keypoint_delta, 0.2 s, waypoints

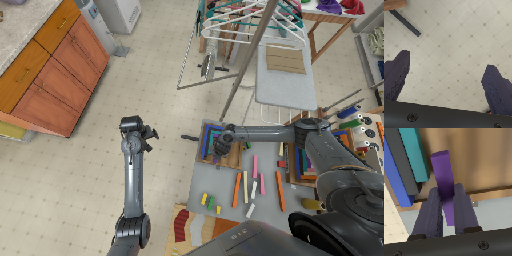R 146 901 176, 0 100 0, 98 0 -18, 18. L -229 735 216, 0 100 0, -91 0 -41, 94. Base. Camera 1864, 0 93 36, 100 0 0

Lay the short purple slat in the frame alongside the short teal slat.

R501503551518500497482500503 L500500500 B500500500
